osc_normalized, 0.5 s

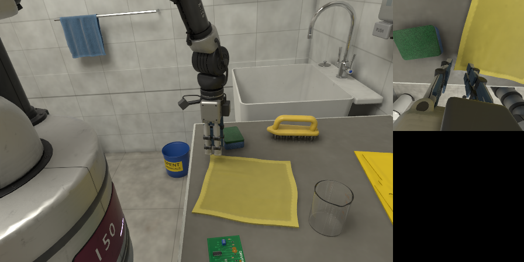R 326 396 903, 0 1 -100, -19 -98 0, 38. Camera 336 -244 1323, -8 86 -50, 100 5 -8

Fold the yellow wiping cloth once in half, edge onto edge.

[-0.008, 0.002, -0.066, -0.002, 0.001, -0.031, 0.36]
